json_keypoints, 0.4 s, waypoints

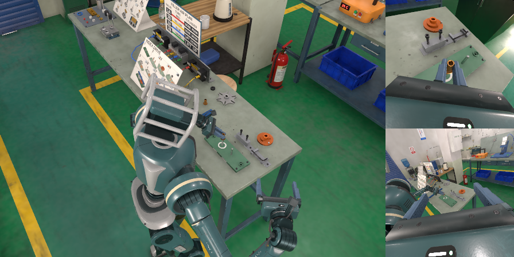R 315 -352 495, 44 89 -13, 89 -45 -1, 110. L 416 218 97, 70 -43 -57, -52 -85 0, 15. Base. Camera -195 -826 1467, 26 62 -74, 93 -37 1
{"right": {"points": [262.1, -458.7, 510.4, 257.4, -323.1, 495.6, 373.5, -381.5, 494.4]}, "left": {"points": [332.7, 269.4, 166.0, 407.3, 203.0, 97.2, 425.5, 232.8, 97.1]}, "base": [0.0, 0.0, 0.000]}

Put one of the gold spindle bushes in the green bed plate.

{"right": {"points": [262.3, -458.6, 510.1, 257.6, -323.0, 495.3, 373.7, -381.4, 494.1]}, "left": {"points": [331.9, 268.0, 161.5, 410.2, 207.9, 92.5, 420.8, 225.4, 92.4]}}
